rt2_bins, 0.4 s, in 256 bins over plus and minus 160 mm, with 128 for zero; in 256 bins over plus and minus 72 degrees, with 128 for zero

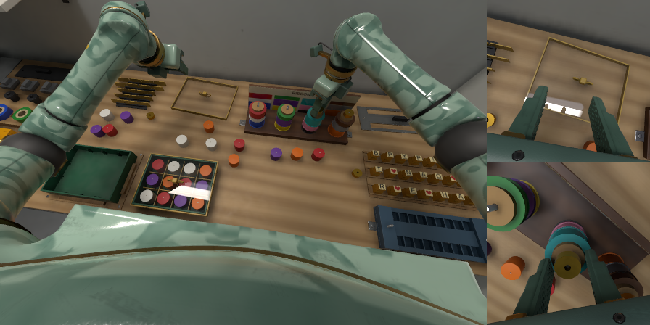R 551 -161 114, -1 1 -100, 79 -62 -1, 37. L 575 273 181, 57 -1 -82, 0 -100 1, 47. Base. Camera 122 9 568, 43 6 -90, 14 -99 0

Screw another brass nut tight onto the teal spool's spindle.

0 128 128 128 128 128 142 170 128 128 128 128 128 128 146 128 128 128
